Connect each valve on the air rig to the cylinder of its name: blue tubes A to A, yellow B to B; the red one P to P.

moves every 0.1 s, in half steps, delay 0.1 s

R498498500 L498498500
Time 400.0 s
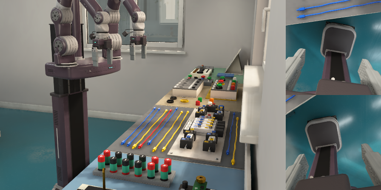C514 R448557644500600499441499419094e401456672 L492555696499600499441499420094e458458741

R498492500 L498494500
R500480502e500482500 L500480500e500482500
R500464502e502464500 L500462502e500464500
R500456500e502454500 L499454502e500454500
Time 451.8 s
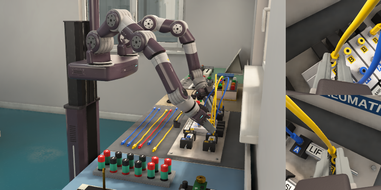C514 R573615561567571524534500406012e499522576 L593616640532571437411500455012e548511686

R492502500 L497504503498500500500
R487508499499500502500 L495508503
R490510500 L495506503498500499500
R494508501 L496502501
R499508502 L498504500
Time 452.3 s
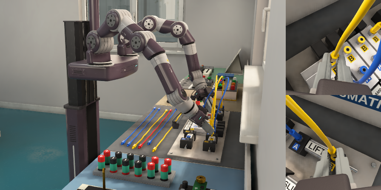C514 R571617561566571523533500406012e498522576 L592617640532570437411500455012e548513686

R499508502 L498508500
R499512502 L499512502
R499514502 L499514502
R500514500500500502500 L499516502502500501500
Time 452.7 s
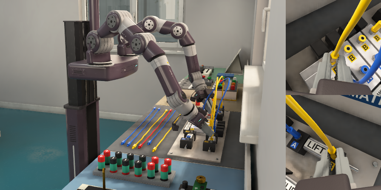C514 R571620561566572524534500406012e499525576 L592619640532570436411500455012e548515686

R498518500499500504500 L499518502
R496524501 L497524503505498503500
R496526499497500505500 L497526505
R498526500 L499526502
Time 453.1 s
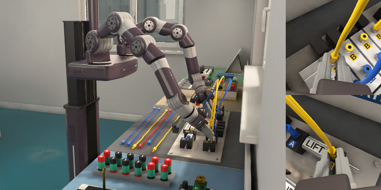C514 R571622561566571524534500406012e499527575 L592621640533570436411500455012e549517686

R500526502 L500528500507500504500
R498526500498502509500 L499528502510500506500
R496522499 L497528505
R496522501 L497528503
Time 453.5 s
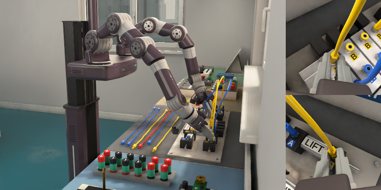C514 R571623561566571523534500406012e500529575 L592622640533569436411501455012e549518686

R499522502 L498526500
hold
R498522500
R498516500499500506500 L498516500
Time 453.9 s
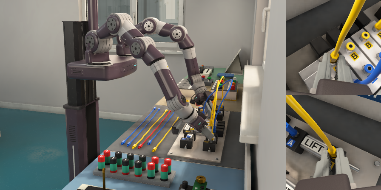C514 R571623561566571523534500406012e500529575 L592623640533570436411501455012e549519685

R498508500499500504500 L498508500503500503500
R498502500500500502500 L498502500500500502500
R500496502 L498498500
R500496502500500500500 L498496500
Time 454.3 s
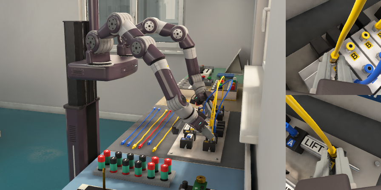C514 R571623561566572524534500406012e499528575 L592623640532570436411500455012e549518686

hold
hold
R500496500500500498510 L498496500498500499510
R500496500500500498509 L498496500498500499509
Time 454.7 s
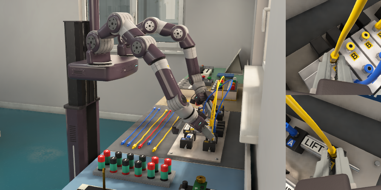C514 R571623561565572524534500406012e499527576 L592623640532571437411500455012e549517686

L498498500500500500500
hold
R494496501 L497498505
R478484495 L487484522
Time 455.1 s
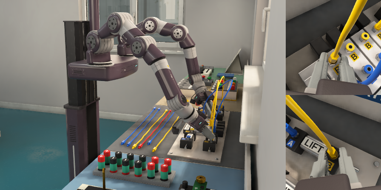C514 R571623561566571524534500406021e499527575 L592622640533570437411500455021e549517686

R458470488 L476470539
R445460485497498503500 L471460550506502499500
R441462486493496504500 L469462551514504499500
R452470489487494505500 L475470543526506498500
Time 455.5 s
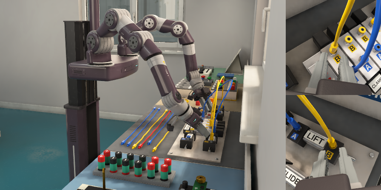C514 R564617558565572523534499406021e495520574 L588617647533571438411501455021e548510690

R461480493482490509500 L479480534535508500500
R464484494478488512500 L480484529537510501500
R462486497477488514500 L479486532537510501500
R461486499475488514500 L478486536539512501500
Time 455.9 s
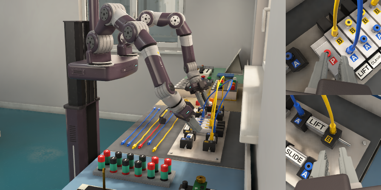C514 R555613557560578518540490409021e491511575 L584612655530583453409511461021e544499689

R457488502471488517500 L475488541538512503500
R454490505470488520500 L474492545536512506500
R452494507470488520500 L473494548534512506500
R453498509470488522500 L471498550532514506500
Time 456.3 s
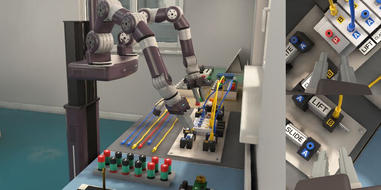C514 R547610557549587507550478416021e489503580 L579610663525593474406518473021e540492687

R453502511471488524500 L472500552531514507500
R454504515471488524500 L470504553529512507500
R455506517469488524500 L470506553526512506500
R453510518469488526500 L470508553524514506500
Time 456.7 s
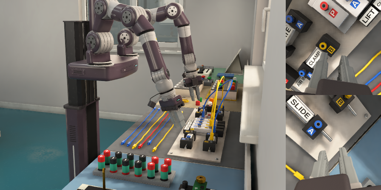C514 R538610559535593491561470426021e489496586 L574610673519598492403518486021e541488686

R455510517471490526500 L471508550524514506500
R457514519474490527500 L471510548524514506500
R459514518474490529500 L472512546524514506500
R461516518474490529500 L474512544524514505500
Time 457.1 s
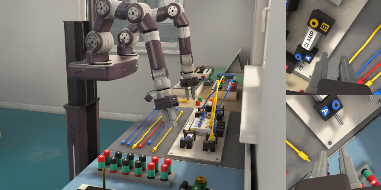C514 R529613562519595474572468438021e495493591 L568612684515599508401515499021e541488686

R463516517474490529500e556514526 L473514542526514504500e497510495
R465516515476490528500e552522528 L474516537528514504500e499526480
R468518514476488528500e547532532 L476518535532514503500e502532473
R472522511476488528500e545542534 L477522532533512502500e502540467
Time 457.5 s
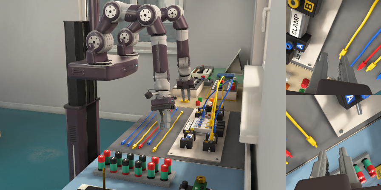C514 R521616566502591458582475449021e506495596 L563615692513596524401511511021e541492684

R474526511478488530500 L480524528533512500500e501546463
R477528508478490530500 L485526522535514500500e504554456
R481530505480490528500 L486530520536512497500
R484532504483490525500 L490534517536510497500
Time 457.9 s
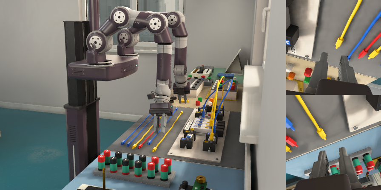C514 R516622568488582444591486460021e515505603 L559620698516587546403506523021e541501676

R488534501485490524500 L491536515534510498500
R490538500488492517500 L495540512528508497500
R491538498493494512500 L496540509520506497500
R496524499 L498524507
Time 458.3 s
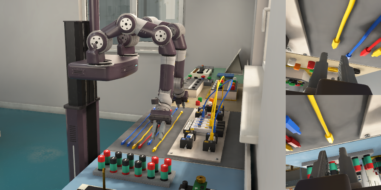C514 R514630568479572434595498468021e520518608 L558628702521574564405501530021e541517667

hold
L498500500500500500500
hold
hold
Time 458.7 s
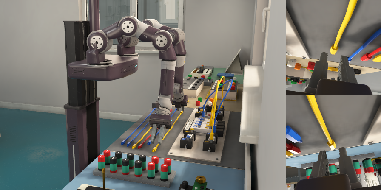C514 R513633568478571433595500469021e520522608 L557632702522571567405500531021e540522666

R496502499 L503510512
R495508495498498499500 L506522523498500499500
R493514487 L503518520
R492518483 L500508508
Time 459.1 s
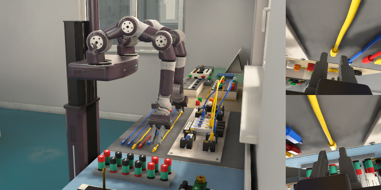C514 R513634567478571433595500469021e520523608 L558634705522571567405500531021e541524668

R492516483 L499504504
R493512487 L500506508
R496506493 L500504508
L499502504
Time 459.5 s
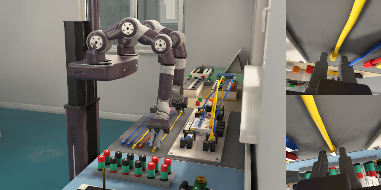C514 R512637564479570432595500469021e520527605 L559636706522571567405500531021e542526669

L499500502
hold
R498500500500500500479 L498498500500500500479
hold
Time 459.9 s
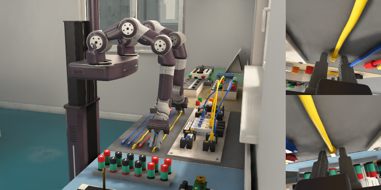C514 R512638563479570432595500470021e519527605 L559636707522571567405500531021e542526670

hold
hold
R500496500502500500500 L500496500
R500482500508504498500 L500482498492496502500
R500466500516508496500 L499468496485492506500
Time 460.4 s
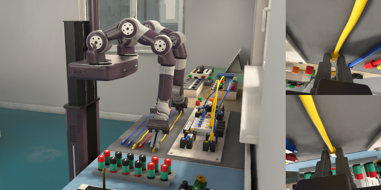C514 R512638563479571433595500470012e519527605 L559636707522571567405500531012e542526670

R500460502525510494500 L501460494477488508500
R502462501531514490500 L502460491471484507500
R504462501532516488500 L503464487466482506500
R504464501532518486500 L504466485466480504500
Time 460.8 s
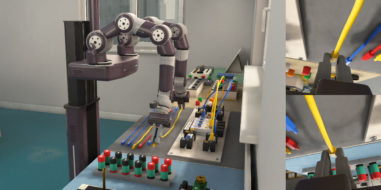C514 R512630563478581446593501463012e517514598 L559629705514581556403500524012e545513676

R505468503529518485500 L504468481467480502500
R507468504526518481500 L503468477469480499500
R507468504526518479500 L502470475468480497500
R506470507526520479500 L503472470468478495500
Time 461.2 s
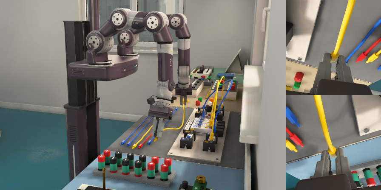C514 R514623564483593467587499451012e512501589 L560623701506593537400503509012e545501684

R508474506523520478500 L503476468468478494500
R508476508521518476500 L502476467469480491500
R508476508521518474500 L502478465469480491500
R506476509519518475500 L501478463469480489500
